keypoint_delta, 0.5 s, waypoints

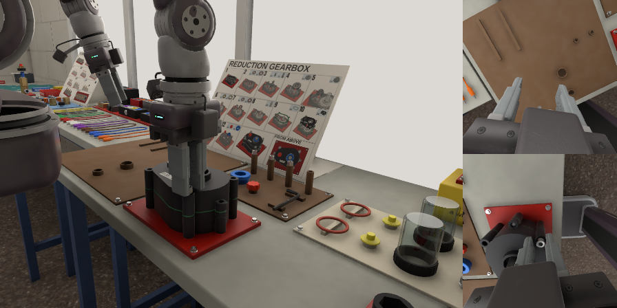R -59 190 452, 1 100 1, -63 1 -78, 21. L -285 121 829, 30 95 4, 12 1 -99, 57. Base. Camera 1168, 1 30 95, 100 -3 0

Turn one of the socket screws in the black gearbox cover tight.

R500500501454501502545500494 L500500500 B499500500
